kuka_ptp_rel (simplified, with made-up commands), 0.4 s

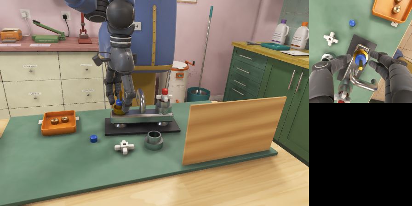R joints 119 37 -117 114 -73 16 -33, 702 -191 108, 0 0 -100, -96 -29 0, 51, tips 0 -37 177, 15 36 178, -15 36 178. Torso joints 622. Base. Camera 1365 -271 410, -88 26 -41, 25 97 6

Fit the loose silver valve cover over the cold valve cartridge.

PTP_REL {A1 7.11, A2 -2.87, A3 -2.48, A4 -2.66, A5 0.14, A6 7.38, A7 -5.26}
GRIP(43.8)
SET_thumb({thumb_x 0.0, thumb_y 0.6, thumb_z 0.0})
SET_index({index_x 0.0, index_y -0.6, index_z 0.0})
SET_middle({middle_x 0.0, middle_y -0.8, middle_z -0.2})
